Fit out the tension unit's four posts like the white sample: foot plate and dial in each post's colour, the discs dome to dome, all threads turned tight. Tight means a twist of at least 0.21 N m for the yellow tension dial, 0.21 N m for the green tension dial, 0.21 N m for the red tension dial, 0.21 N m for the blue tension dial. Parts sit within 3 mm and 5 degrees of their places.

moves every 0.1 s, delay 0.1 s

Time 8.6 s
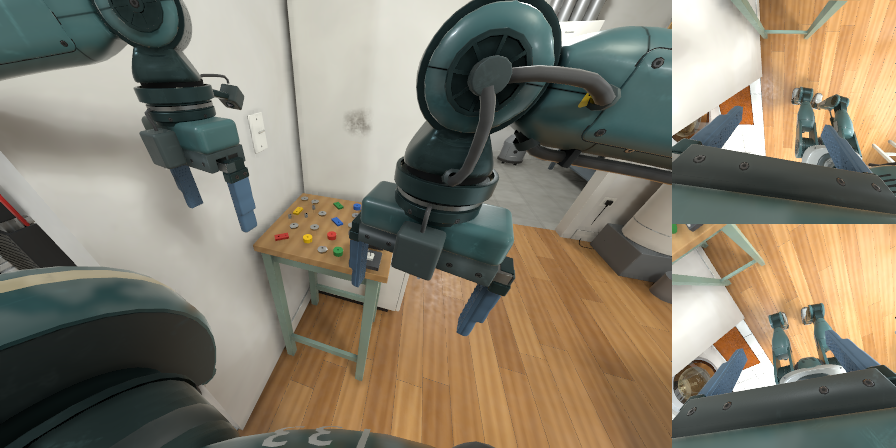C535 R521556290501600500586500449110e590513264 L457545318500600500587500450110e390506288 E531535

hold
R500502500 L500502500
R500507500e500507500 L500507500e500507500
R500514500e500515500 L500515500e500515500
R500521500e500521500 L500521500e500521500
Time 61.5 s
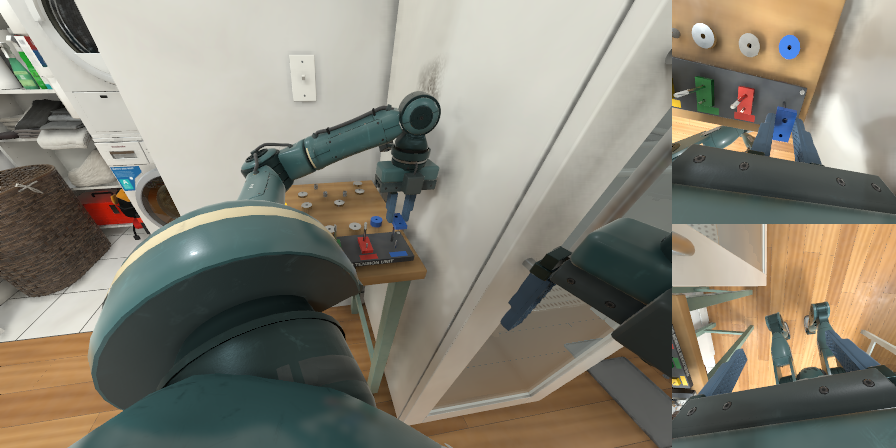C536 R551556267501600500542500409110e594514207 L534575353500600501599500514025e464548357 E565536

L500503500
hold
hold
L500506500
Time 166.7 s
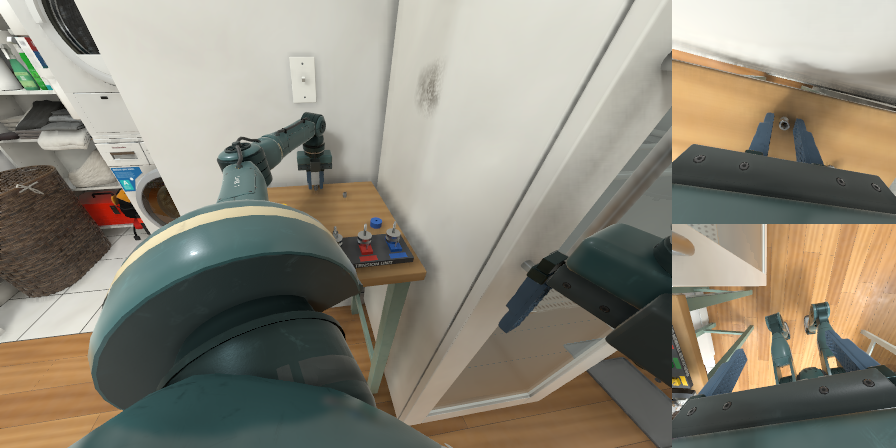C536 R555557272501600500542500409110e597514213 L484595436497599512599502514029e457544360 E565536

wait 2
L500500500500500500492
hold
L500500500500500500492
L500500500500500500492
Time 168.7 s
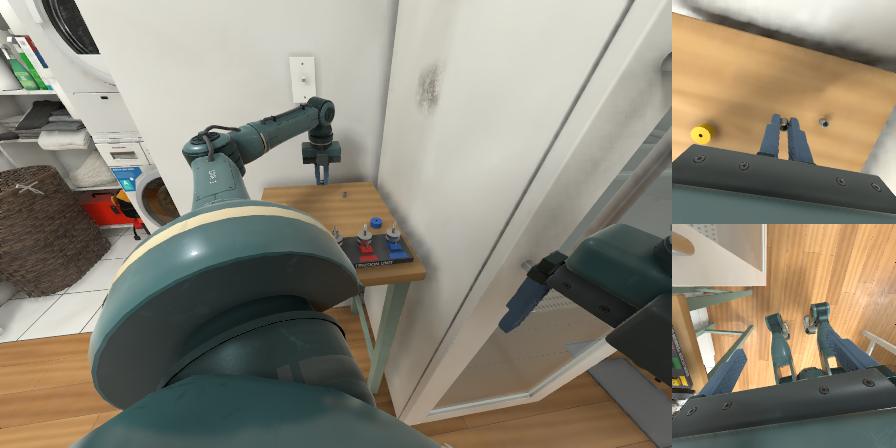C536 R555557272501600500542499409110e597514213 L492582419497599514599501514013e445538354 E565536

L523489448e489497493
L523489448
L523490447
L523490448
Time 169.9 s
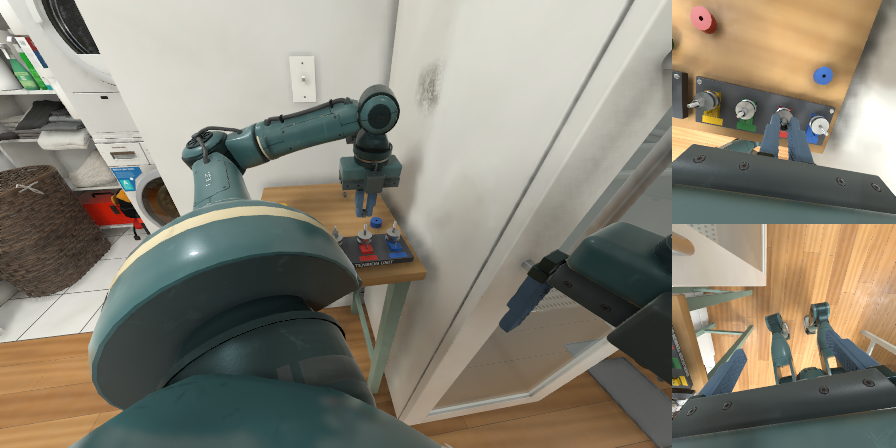C536 R555557272501600500542499409110e597514213 L518572359498599513599500514013e447538356 E565536

hold
hold
hold
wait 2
L500502500
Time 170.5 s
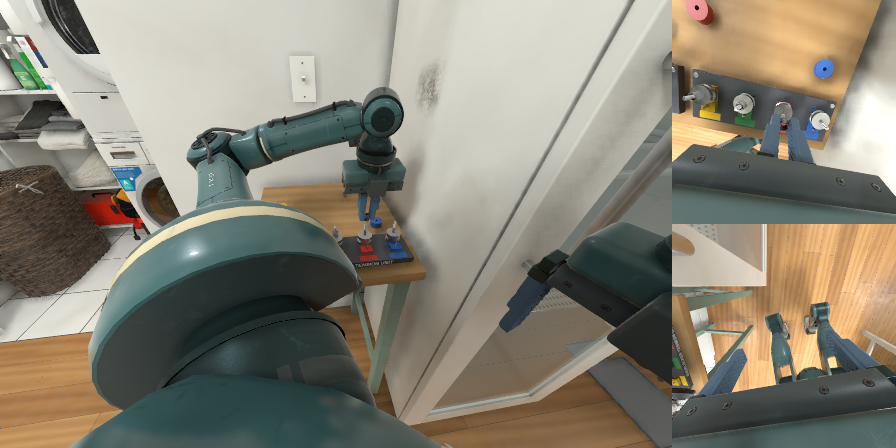C536 R555557272501600500542500409110e597514213 L519573358498599512599500514013e448539356 E565536

L500504500
L500505500
L500504500
L500504500
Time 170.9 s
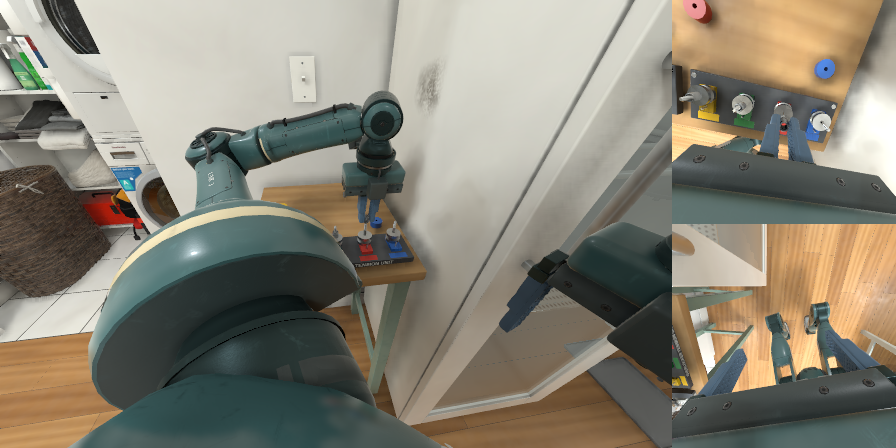C536 R555557272501600500542500409110e597514213 L519574358498599512599500514013e448539356 E565536

L500504500
L500505500
L500505500
hold
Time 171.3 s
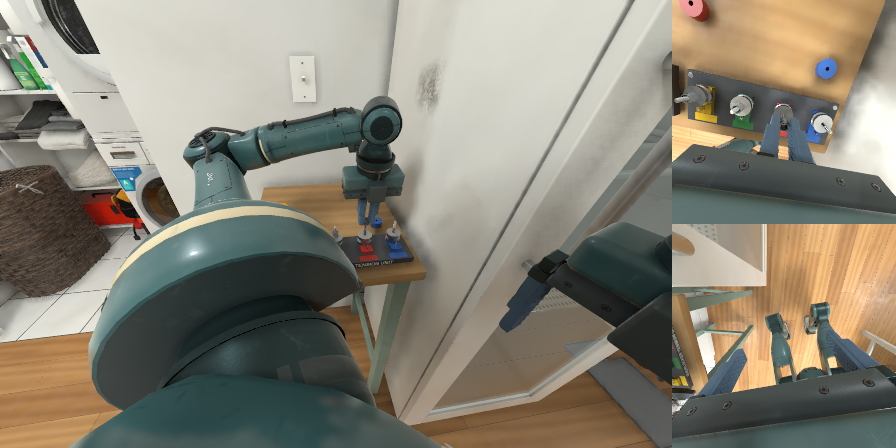C536 R555557272501600500542500409110e597514213 L519576358498599512599500514013e447538355 E565536

hold
hold
L500507500
L500514500
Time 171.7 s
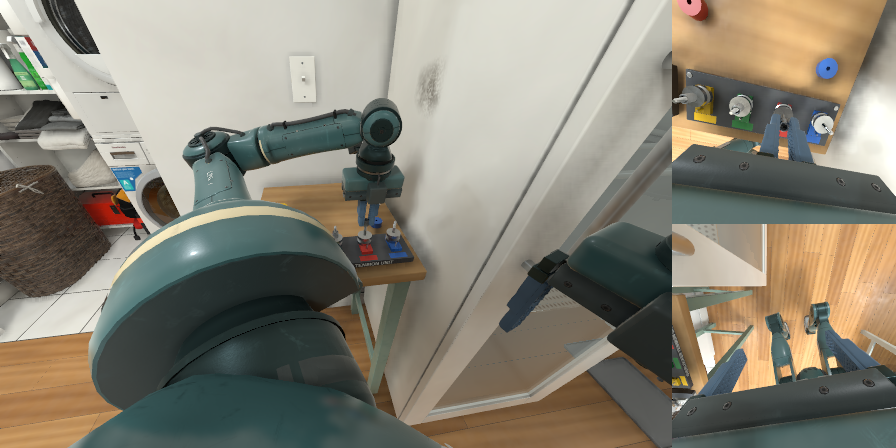C536 R555557272501600500542500409110e597514213 L519577358498599512599500514013e447538355 E565536

L500516500
L500513500
L500508500
hold
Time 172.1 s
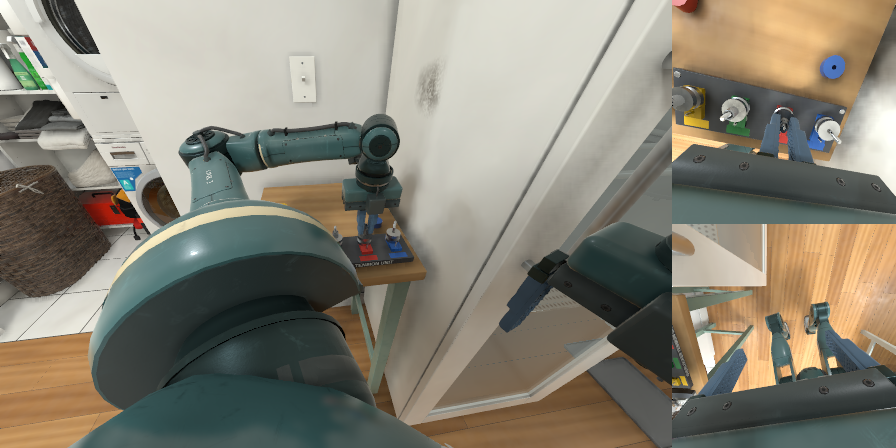C536 R555557272501600500542500409110e597514213 L519583357498599512599500514013e446538355 E565536

hold
hold
L500499500500500500516
hold
hold
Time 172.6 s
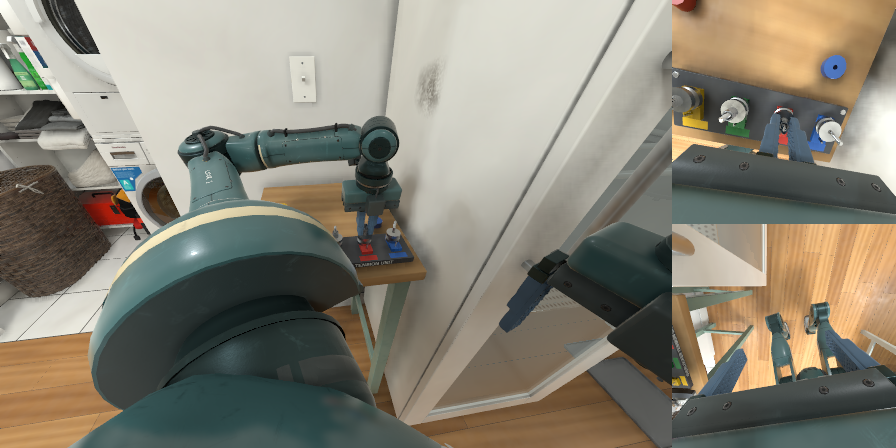C536 R555557272501600500542500409110e597514213 L519583358498599512599500514018e445537354 E565536

hold
hold
hold
L500490500
L500479501
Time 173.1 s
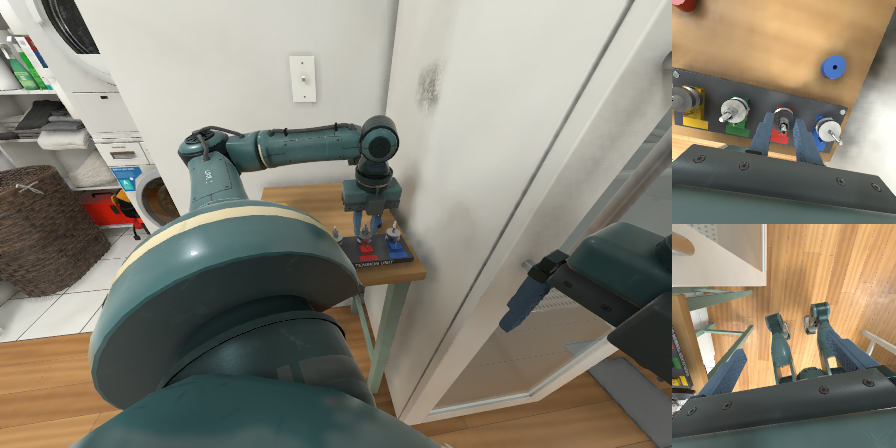C536 R555557272501600500542500409110e597514213 L519583358498599512599500514029e445537355 E565536

L498474511
L496478523499500500500
L494488539498500500500
L493498549497500500500
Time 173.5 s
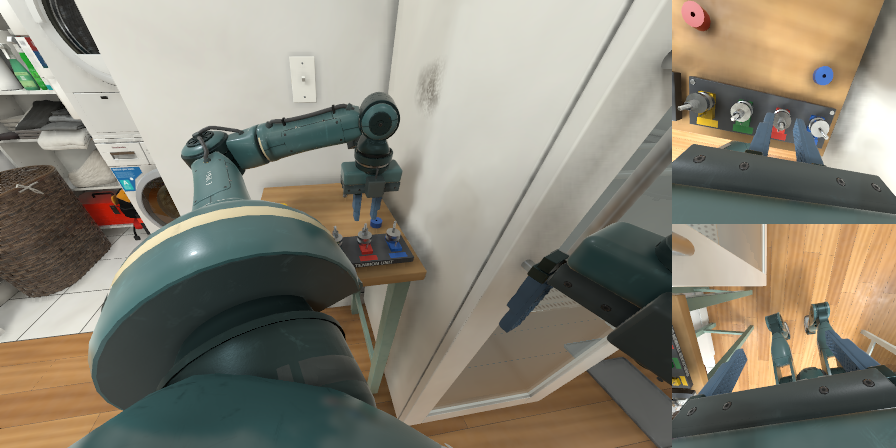C536 R555557272501600500542500409110e597514213 L518574362498599512599500514029e446538355 E565536

L492505555497500500500
L492508556497500499500
L492509556497500499500
L493509556497500500500
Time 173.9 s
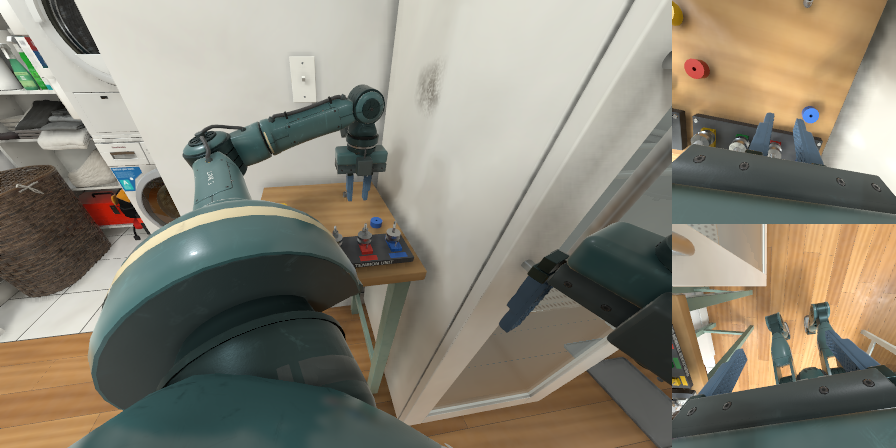C536 R555557272501600500542500409110e597514213 L515574384499600507599500514029e447538356 E565536

L493509556497500500500
L493511556498500500500
L492514555499500500500e531512511
L493517550499500500500e532509509
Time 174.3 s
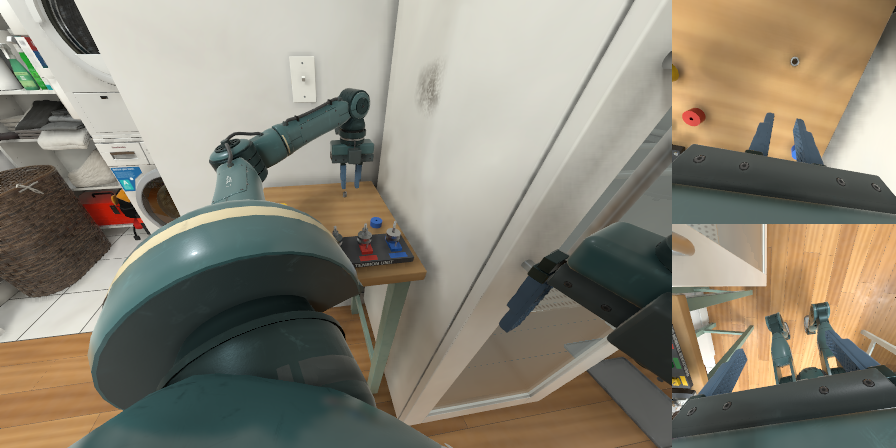C536 R554557272501600500542500409110e597514213 L512578407499600501599501514029e457543360 E565536

L495520536
L498520522
L499513510
hold
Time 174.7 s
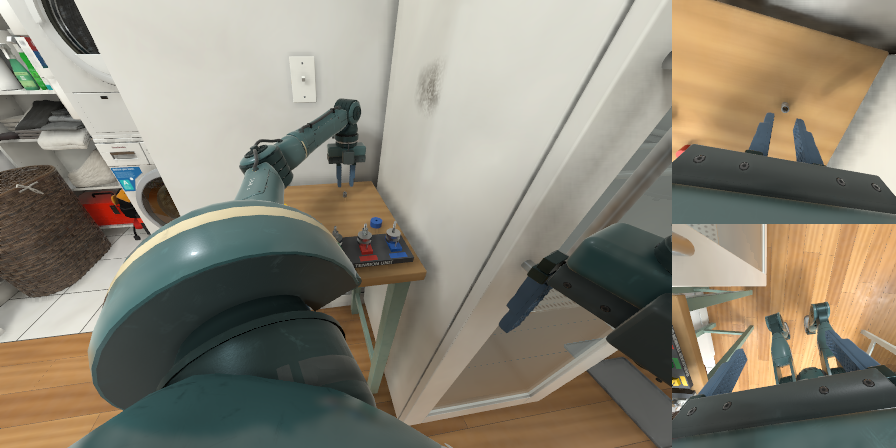C536 R555557272501600500542500409110e597514213 L510586422499600500599501514029e467546362 E565536

hold
hold
hold
hold
hold
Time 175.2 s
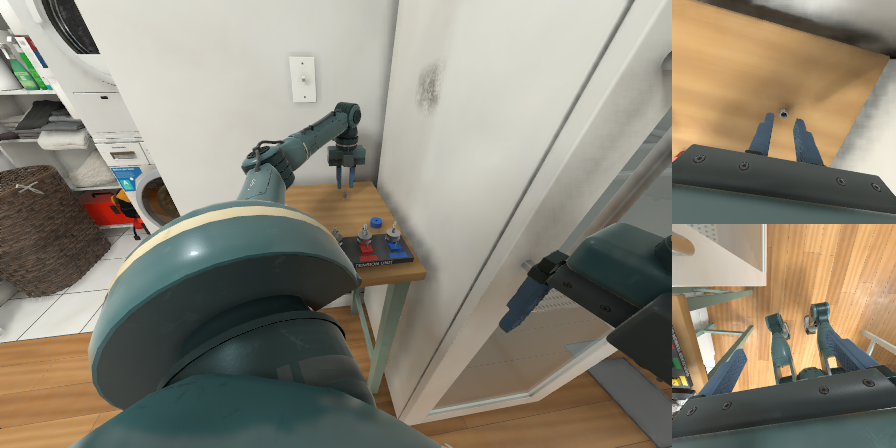C536 R555557272501600500542500409110e597514213 L510587423499600501599501514029e468547363 E565536

L500508500
L500516500
L500520501
L500518501
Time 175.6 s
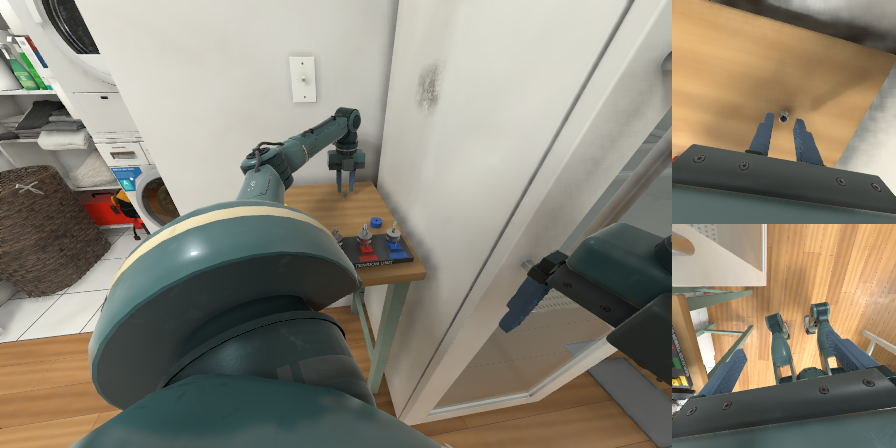C536 R555557272501600500542500409110e597514213 L510591423499600501599501514029e467547362 E565536

L500511500
hold
hold
L500500500500500500492
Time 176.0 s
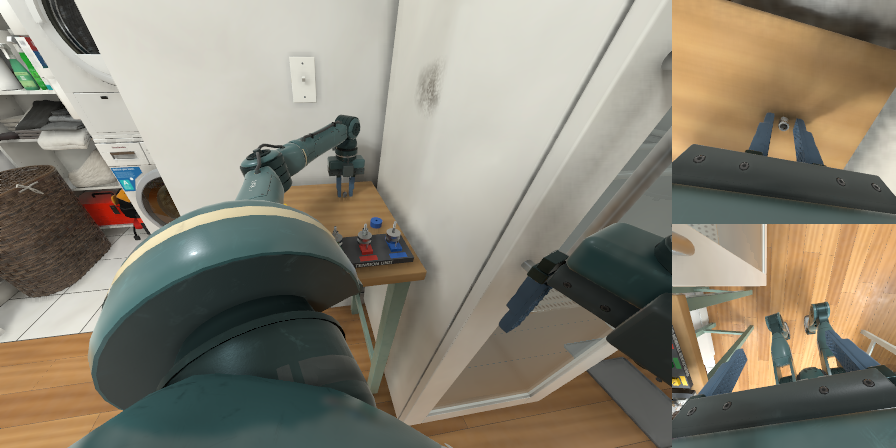C536 R555557272501600500542500409110e597514213 L510595423499600501599501514029e467548362 E565536

hold
hold
L500500500500500500492
hold
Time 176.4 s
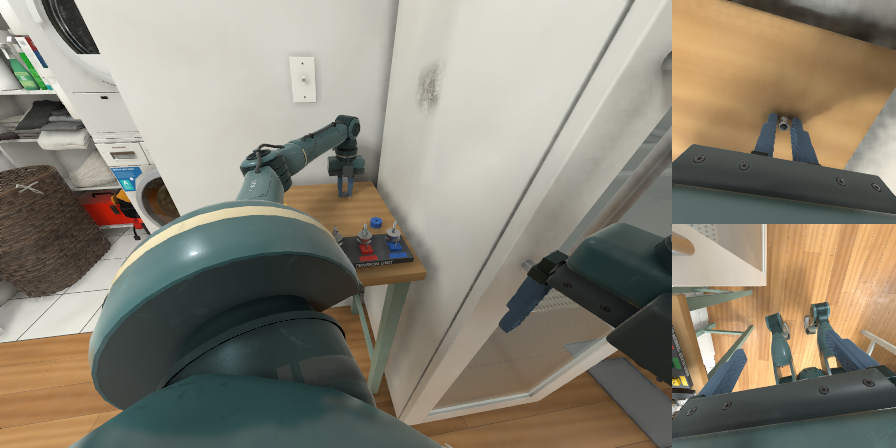C536 R555557272501600500542500409110e597514213 L509595423499600501599501514016e467548362 E565536

L500500500500500500494
hold
hold
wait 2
L501491498
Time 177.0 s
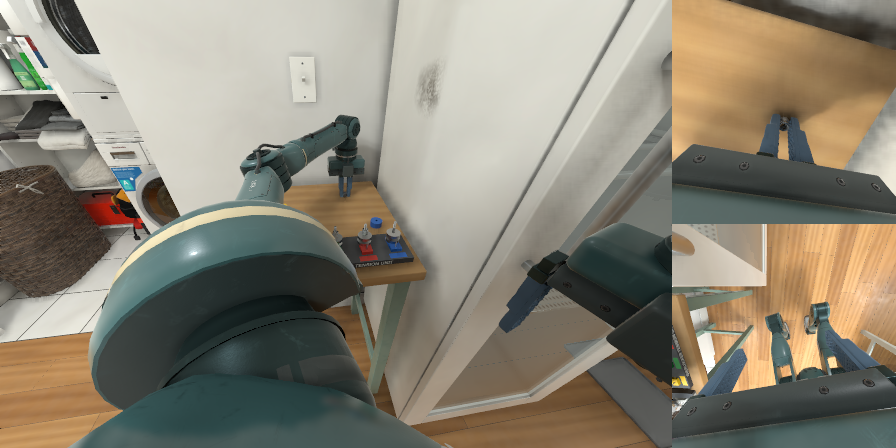C536 R555557272501600500542500409110e597514213 L509595423499600501599501514013e467548362 E565536

L502481494
L507474483
L513474470
L517477460
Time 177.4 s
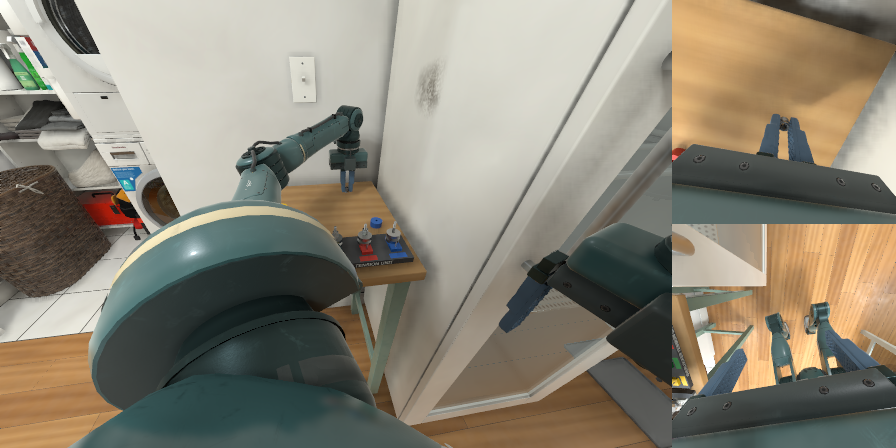C536 R555557272501600500542499409110e597514213 L512587419499600501599501514013e465547362 E565536

L519482454
L520485451
L520486451
L520487451
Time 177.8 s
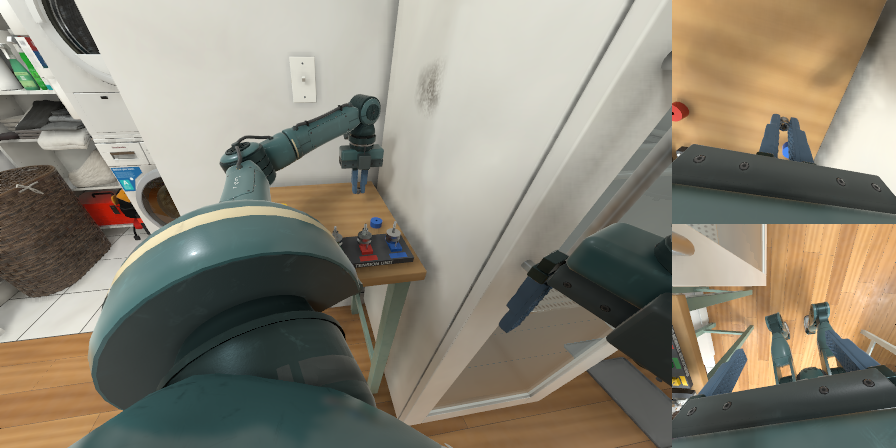C536 R555557272501600500542499409110e597514213 L520580400499600502599501514013e459544360 E565536

L521487451
L521487451
L521488451
L521491451
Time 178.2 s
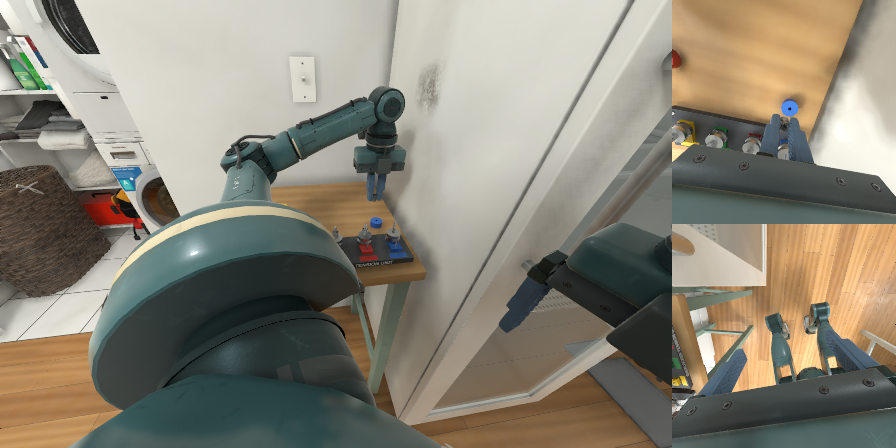C536 R555557272501600500542499409110e597514213 L528574379499600501599501515013e459544361 E565536

L521494453e516503505
L517500461
L512503472
L506504486
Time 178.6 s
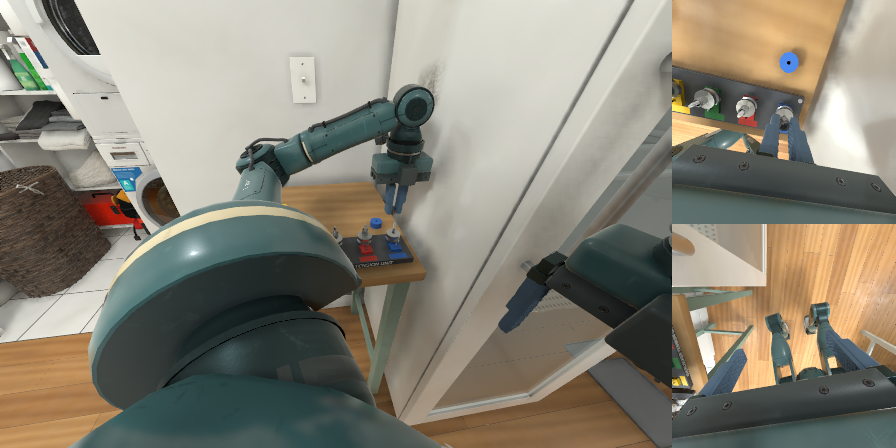C536 R555557272501600500542499409110e597514213 L535573362499600501599501514013e465546362 E565536

hold
hold
L500500500
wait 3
L500502500
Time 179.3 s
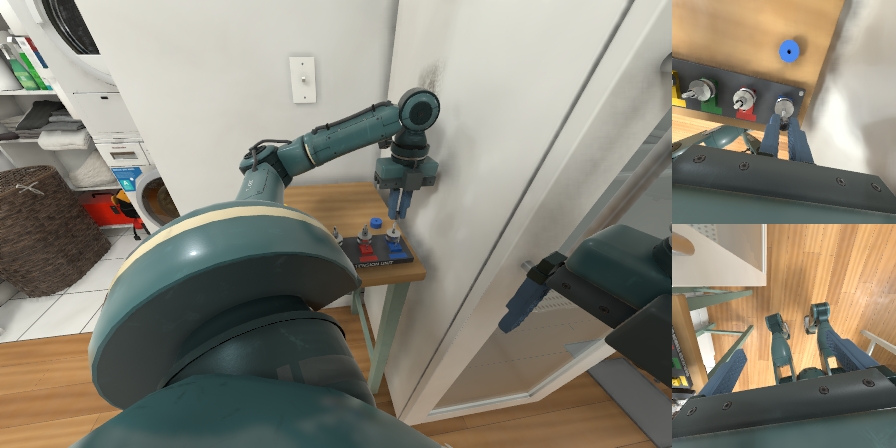C536 R555557272501600500542500409110e597514213 L537573360499600500599500514013e467546362 E565536

L500504500
L500505500
L501504500
L501504499
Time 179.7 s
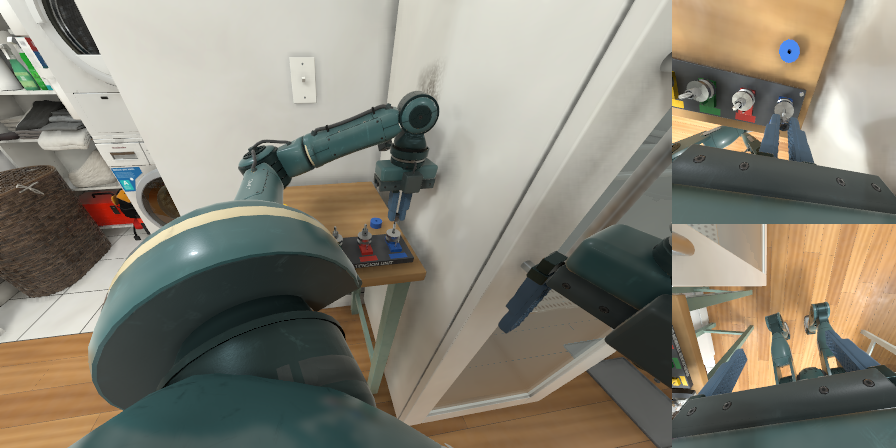C536 R555557272501600500542500409110e597514213 L536575360499600500599501515013e466546362 E565536

L500504499
L499504500
L500504500
hold
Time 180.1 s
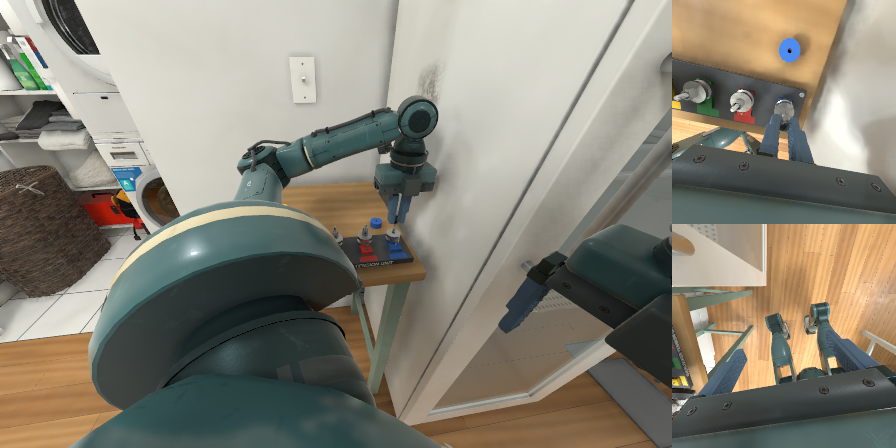C536 R555557272501600500542500409110e597514213 L536577359499600500599501514013e466547362 E565536

L500501500
hold
hold
L500508500
L500515500
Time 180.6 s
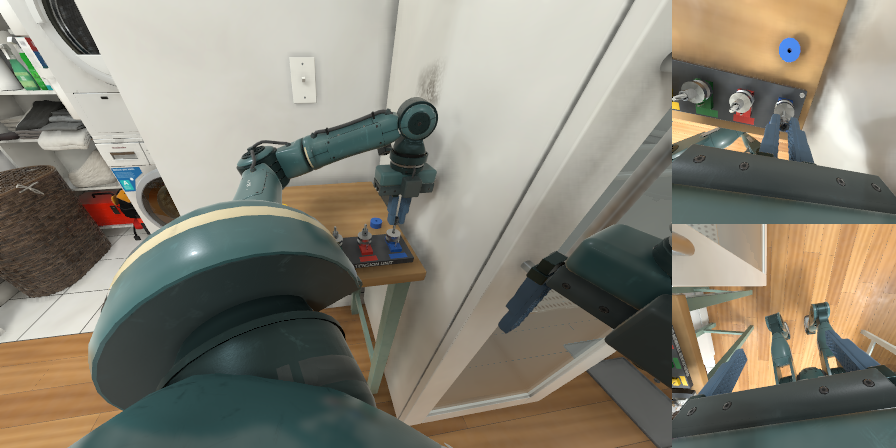C536 R555557272501600500542500409110e597514213 L537577359500600500599500514013e466547362 E565536

L500516500
L500512500
L500507500
hold
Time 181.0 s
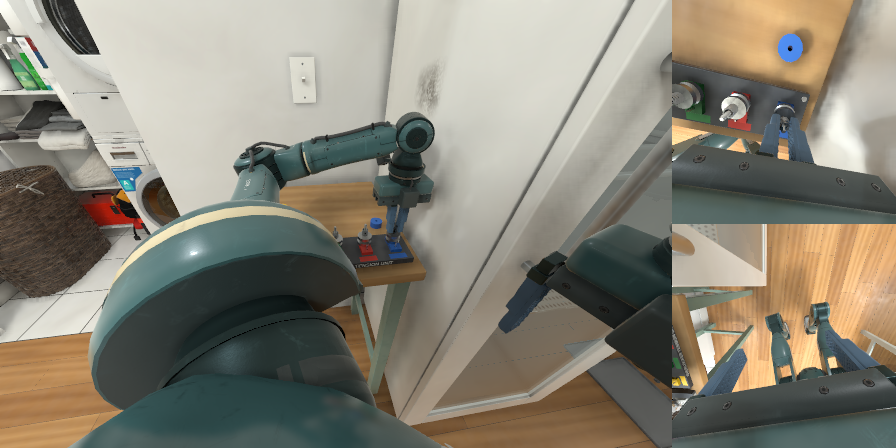C536 R555557272501600500542500409110e597514213 L536583359499600500599501514013e464547362 E565536

hold
L500500500
L500500500500500500515
hold
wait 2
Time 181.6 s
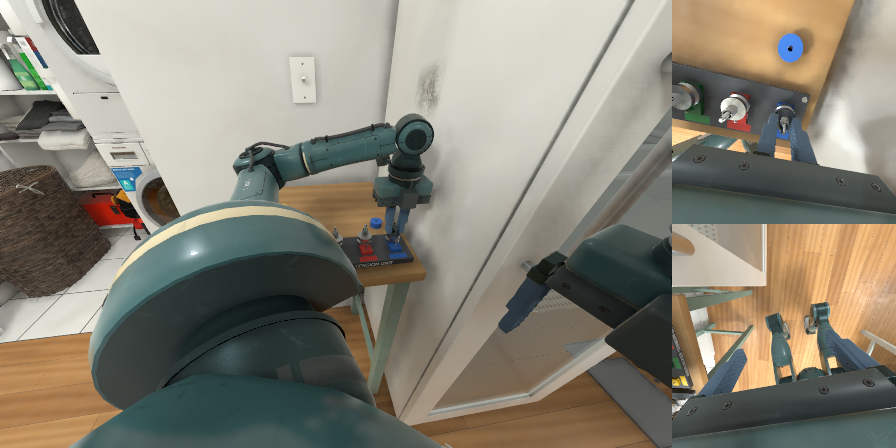C536 R555557272501600500542500409110e597514213 L536583359499600500599500514023e464547362 E565536

hold
hold
L500491500
L500481501500500500518
L498476506
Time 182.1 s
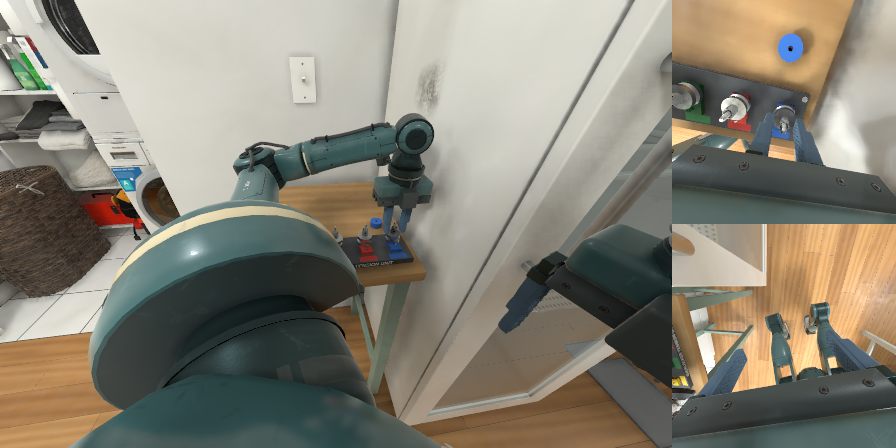C536 R555557272501600500542500409110e597514213 L536582359499600500599501514028e464547362 E565536

L496479514
L492491526
L490506536
L488519541500500500500
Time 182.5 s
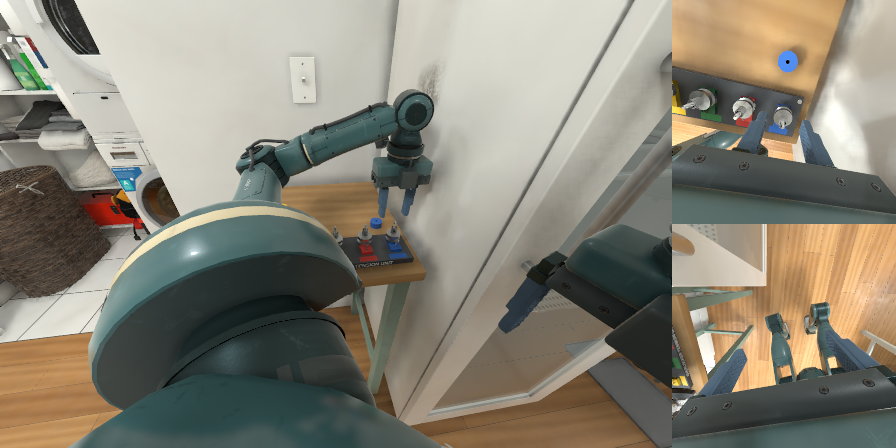C536 R555557272501600500542500409110e597514213 L535574365500600500599500514046e465546362 E565536

L489526538
L492525527
L496521514
L499513505
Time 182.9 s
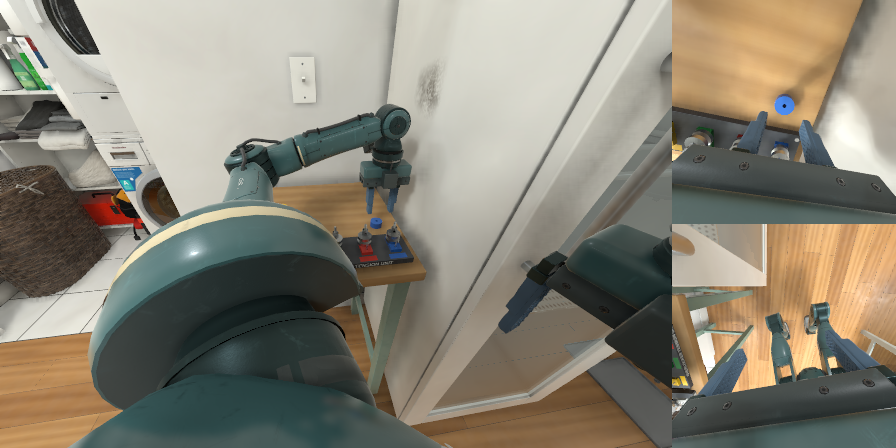C536 R555557272501600500542500409110e597514213 L531584380499600500599501514046e460545361 E565536

hold
hold
hold
hold
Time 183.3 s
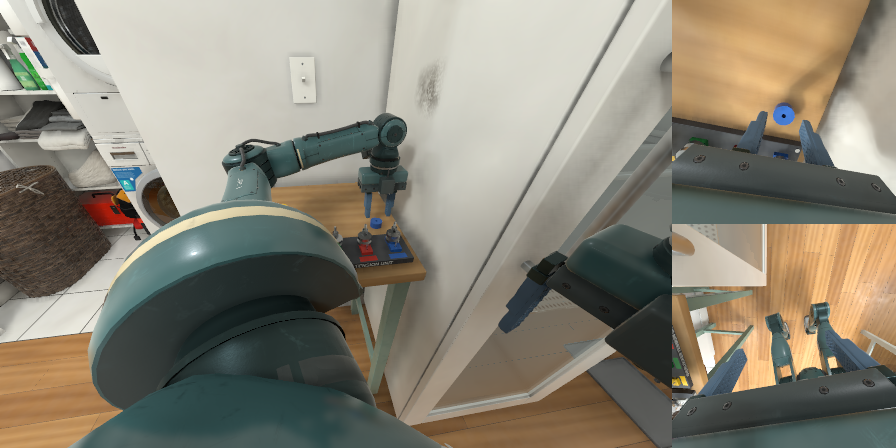C536 R555557272501600500542500409110e597514213 L530587381499600500599501514046e459545361 E565536

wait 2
L500508500
L500517500
L499521500
L500519500
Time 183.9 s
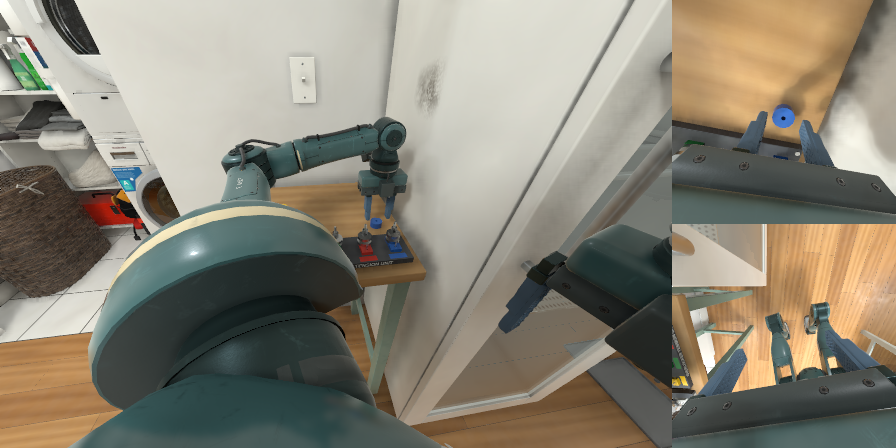C536 R555557272501600500542500409110e597514213 L530590381499600500599501514046e459546360 E565536

L500511500
hold
hold
L500500499500500500492
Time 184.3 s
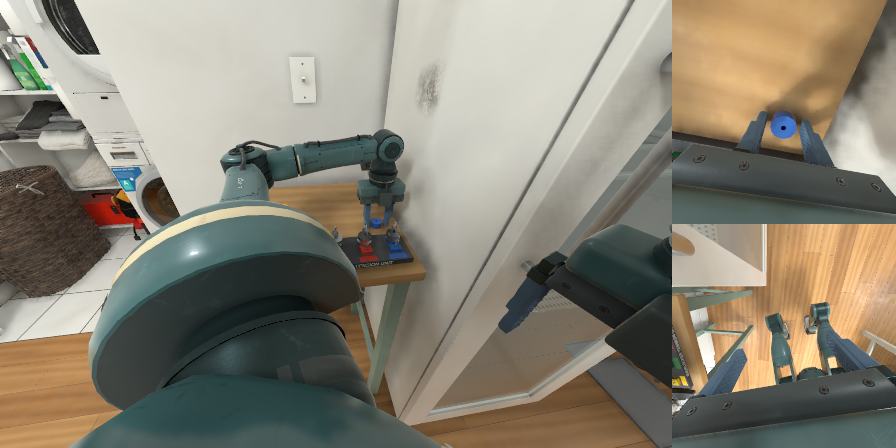C536 R555557272501600500542500409110e597514213 L530595381499600500599500514046e458546360 E565536

hold
L500500500500500500492
L500500500500500500492
L500500500500500500492
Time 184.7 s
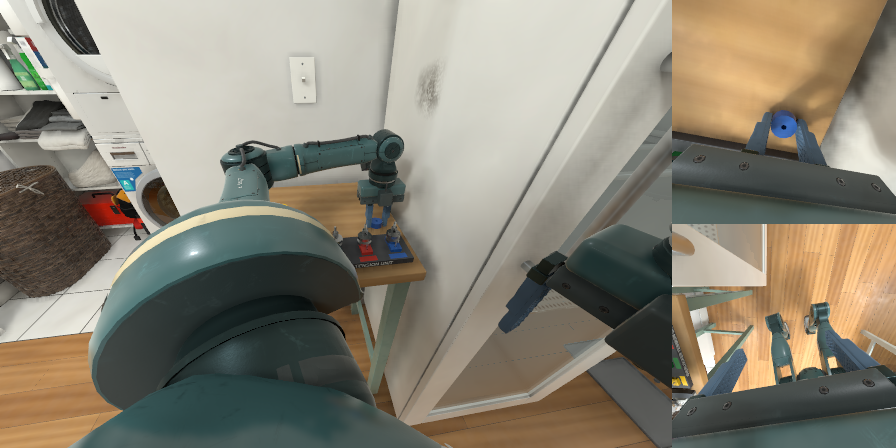C536 R555557272501600500542500409110e597514213 L530595381499600500599500514033e458546360 E565536

hold
hold
L500500500500500500492
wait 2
L500492500
L500483498
L502472492
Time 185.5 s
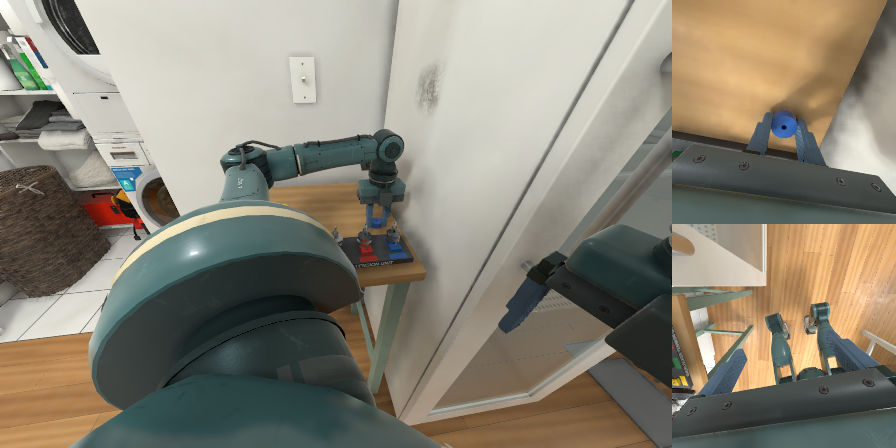C536 R555557272501600500542500409110e597514213 L530594381499600500599501514032e458546360 E565536

L504465485
L507463478
L508466472
L509473467
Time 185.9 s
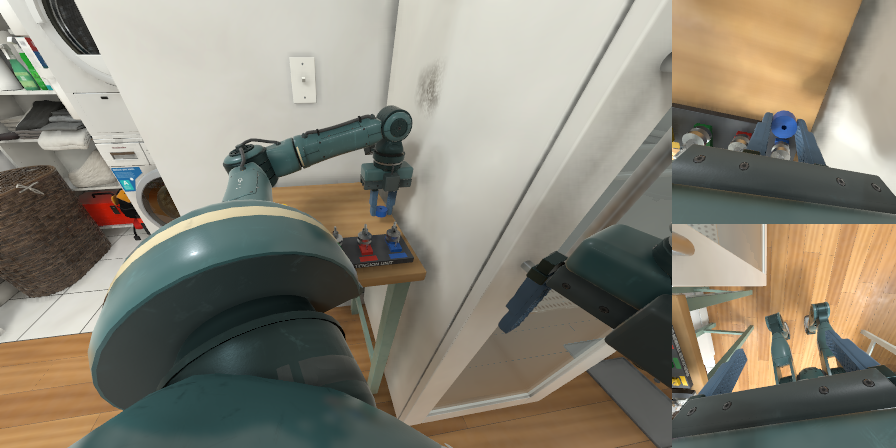C536 R555557272501600500542499409110e597514213 L532581375500600501599500514032e461545361 E565536

L510481466
L509492471e511501503
L506500479e506498502
L503503488
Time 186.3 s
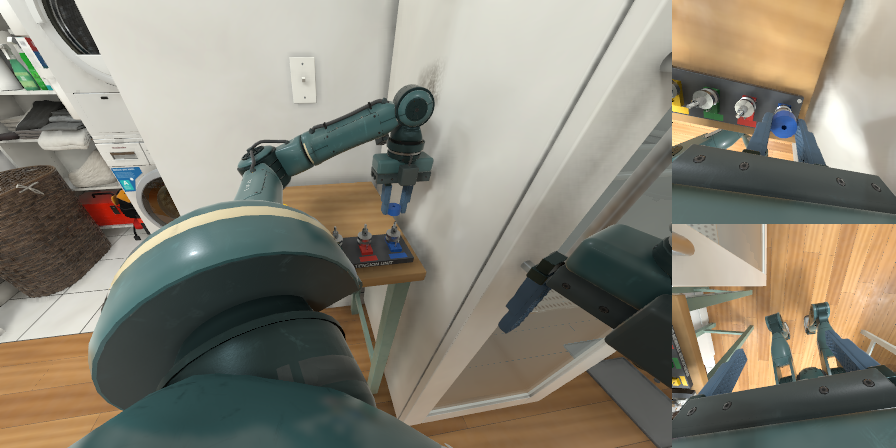C536 R555557272501600500542499409110e597514213 L536572362500600501599500514032e466546362 E565536

hold
hold
hold
hold
hold
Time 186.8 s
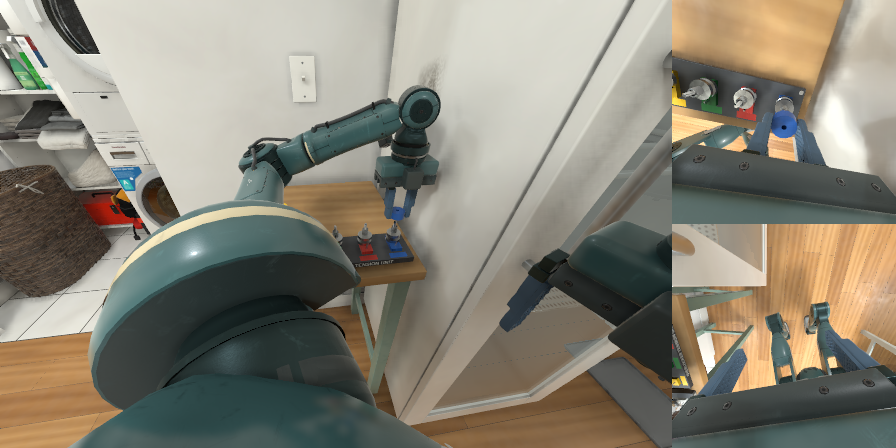C536 R555557272501600500542500409110e597514213 L536573359500600500599500514032e467545362 E565536

hold
L500502500
L500504501
L500505501
L501504500
L500504500
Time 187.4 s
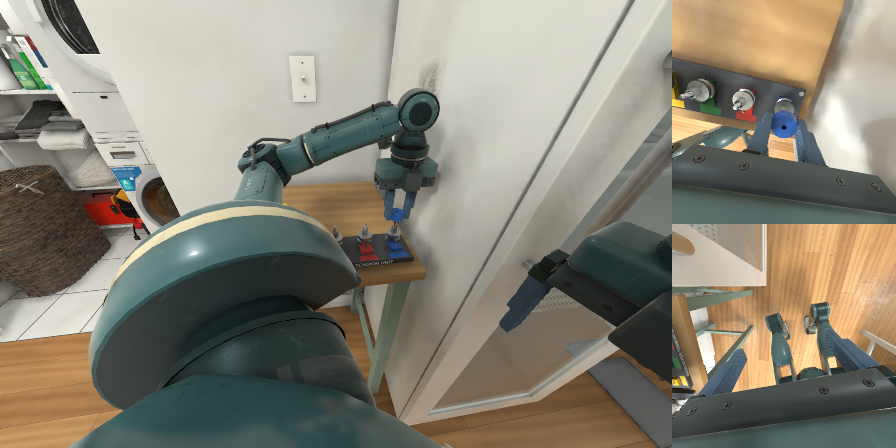C536 R555557272501600500542500409110e597514213 L536574359500600500599500514032e466546362 E565536

L500504500
L500504500
L500504500
L500503500
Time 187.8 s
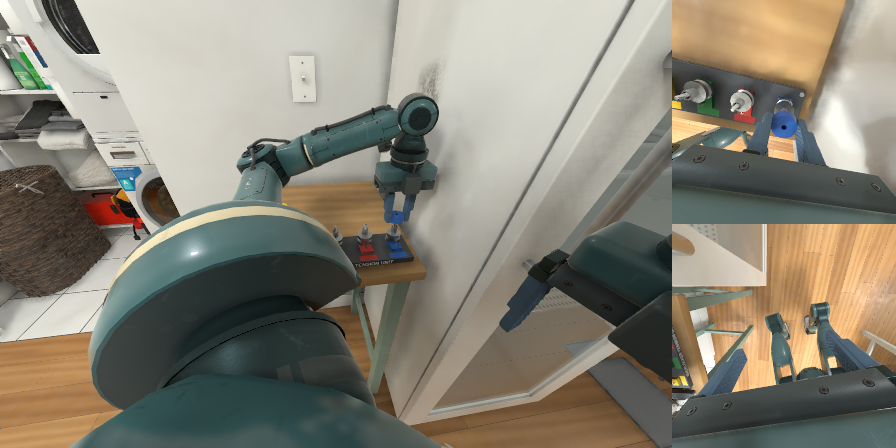C536 R555557272501600500542500409110e597514213 L537576359500600500599500514032e466546362 E565536

hold
hold
hold
L500503500
L500505500
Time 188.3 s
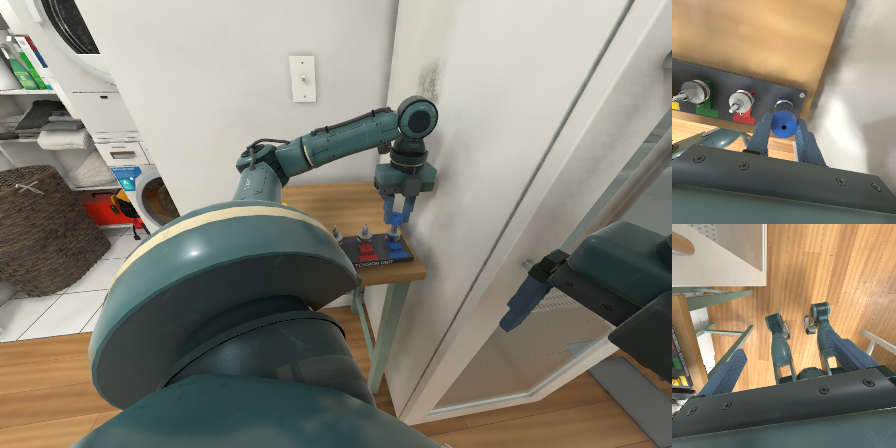C536 R555557272501600500542500409110e597514213 L537576359500600500599500514032e466546362 E565536

L500504500
hold
hold
L500502501500522500500
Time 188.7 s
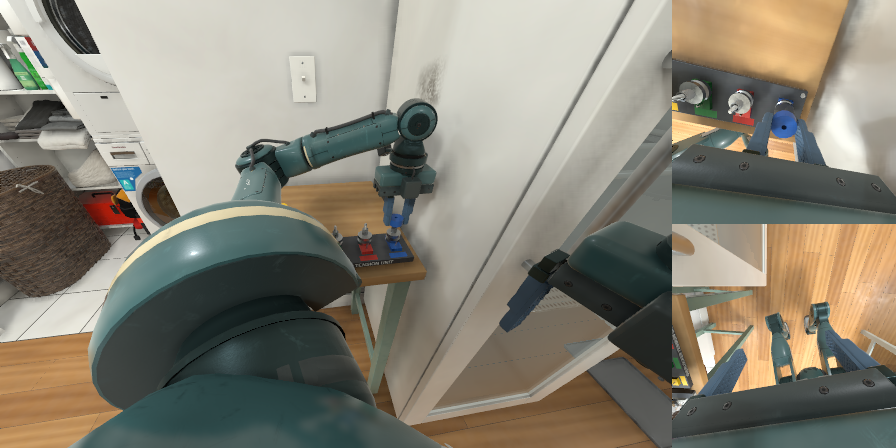C536 R555557272501600500542500409110e597514213 L536577359500600500599500514032e465546362 E565536

L500502501500544500500
L500502501500554500500
L500502501500555500500
L500502501500555500500
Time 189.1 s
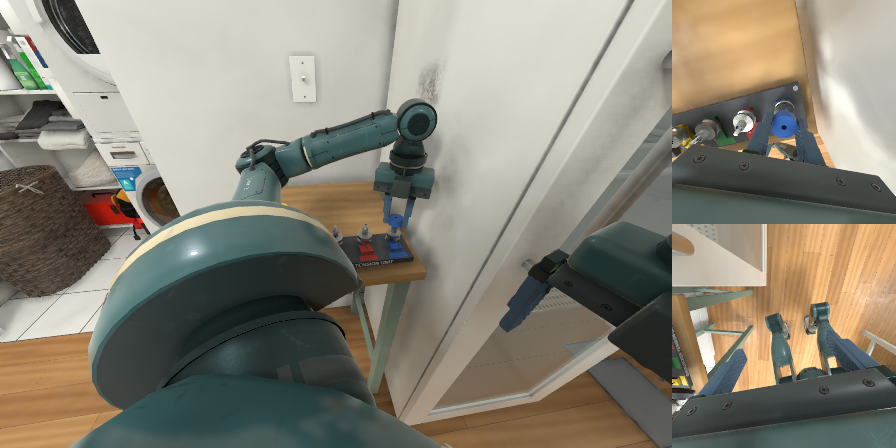C536 R555557272501600500542500409110e597514213 L536577359499600500590501457032e465546362 E565536

L500502501500556500500
L500502501500556500500
L501502501500555500500
L501502501500555500500
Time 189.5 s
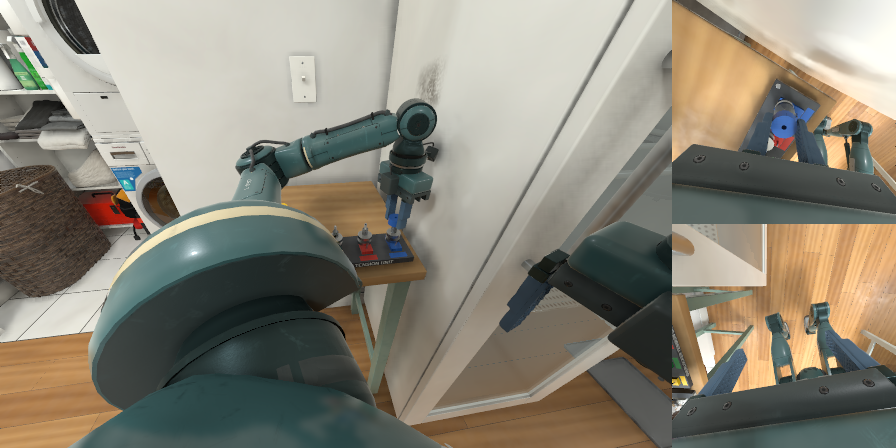C536 R555557272501600500542500409110e597514213 L536577360500600501533501406032e465546362 E565536

L501502501500556500500
L501502501500556500500
L501502501500556500500
L501502501500555500500
